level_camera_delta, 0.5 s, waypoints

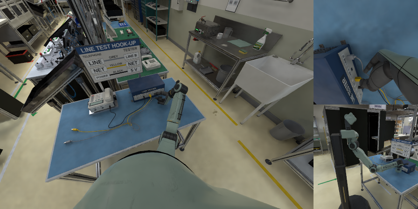R -4 644 628, -88 23 43, 21 97 -9, 12, tips 19 35 149, 21 78 150, 8 53 89, -13 48 79. Base. Head -12 50. Camera 716, 0 77 64, 100 0 0

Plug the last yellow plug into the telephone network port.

R506462492525499439501t500500500m500501500r500500499 B500500500
